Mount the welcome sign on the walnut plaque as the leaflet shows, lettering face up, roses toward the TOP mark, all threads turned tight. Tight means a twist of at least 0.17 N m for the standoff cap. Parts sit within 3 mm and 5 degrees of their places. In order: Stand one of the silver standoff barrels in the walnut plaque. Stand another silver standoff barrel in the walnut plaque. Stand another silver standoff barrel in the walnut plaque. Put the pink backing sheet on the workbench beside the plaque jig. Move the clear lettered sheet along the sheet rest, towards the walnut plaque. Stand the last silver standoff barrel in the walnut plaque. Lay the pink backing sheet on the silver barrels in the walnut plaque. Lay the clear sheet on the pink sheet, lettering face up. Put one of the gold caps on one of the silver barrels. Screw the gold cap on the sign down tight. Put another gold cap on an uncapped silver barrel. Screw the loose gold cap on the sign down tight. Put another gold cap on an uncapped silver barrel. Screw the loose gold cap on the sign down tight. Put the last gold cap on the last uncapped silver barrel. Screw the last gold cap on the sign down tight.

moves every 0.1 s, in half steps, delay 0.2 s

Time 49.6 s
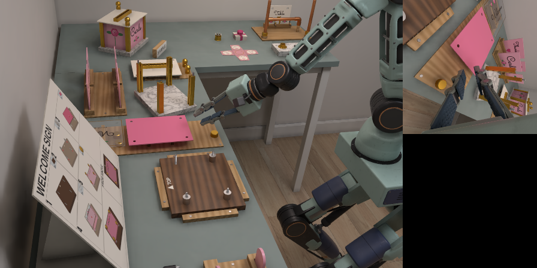C535 R514673521426562526439422514023e626566511

R489522494525506534500
R488522497524506532500
R484520501521506527500
R480518506516506520500
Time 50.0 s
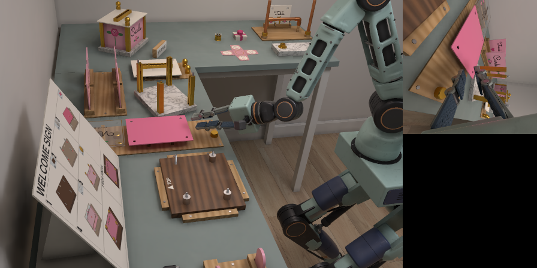C535 R512678520416539538458409502023e609572512

R477512511
R474508515503500505500
R472506515
R479508512
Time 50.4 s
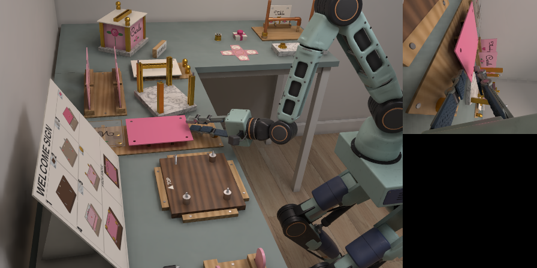C535 R508681522414525544469405494023e593582511

R491502506
hold
R500500500
hold
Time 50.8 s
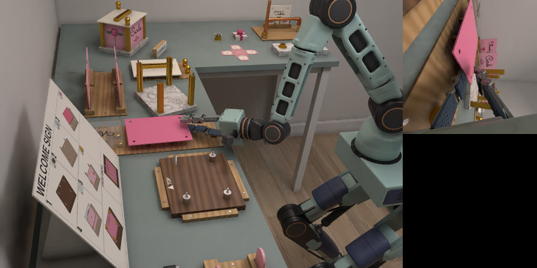C535 R504683524413524544470405494023e590584513

R500500500500500500476
hold
hold
hold
hold
